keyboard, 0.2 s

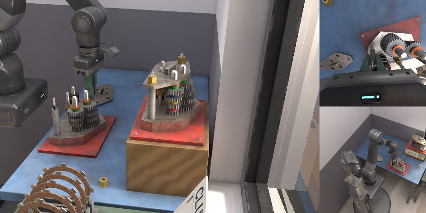R -206 453 1034, -1 100 0, -31 0 -95, 17. Base. Camera 566, 1 44 90, 100 -3 0

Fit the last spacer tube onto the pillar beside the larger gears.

> f10 x17
